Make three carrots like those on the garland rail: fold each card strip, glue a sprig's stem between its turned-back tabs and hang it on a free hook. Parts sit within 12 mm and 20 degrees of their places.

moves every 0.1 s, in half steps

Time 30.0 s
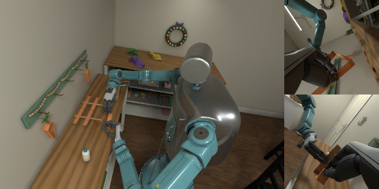C538 R475667410504595468468471410000t516541624i521552625m504553625e528651493 L472678388411514544465541416000t515458623i521448625m503449625e526647285

R506488561466504518500 L499494533490500508500
R508494562464504516500 L498492535489502509500e482500522
R507494553471502514500 L496492534490502510500e480498522
R502488543483502510500 L496492534491500509500
R498478528500500507500 L497494532490500508500
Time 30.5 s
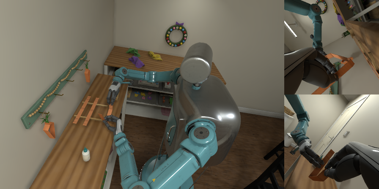C538 R476663423491583445471445422000t516541624i521552625m504553625e543658503 L471676397410511543462531413000t515458623i521448625m503449625e522648291

R493468517512500504500 L497492532490502508500
R491466509517498500500e474458509 L497492532491502509500
R491470503518500498500 L495494531491500509500
R491472499521500498500 L498494528491500509500
R492474490521500498500 L500494522493502507500
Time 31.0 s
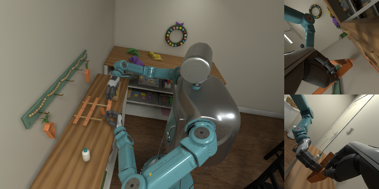C538 R474655426491591459472458414000t516541624i521552625m504553625e538649505 L470673406410507543459519411000t515458623i521448625m503449625e517648297

R490476486521500498500 L500496517494502505500
R490482483519500497500m501495498 L499498516495500504500
R493498485519500497500
R497514491518500495500t500507498i499495498m501497498
R499514494512500496500t500502499i500498499m500499499
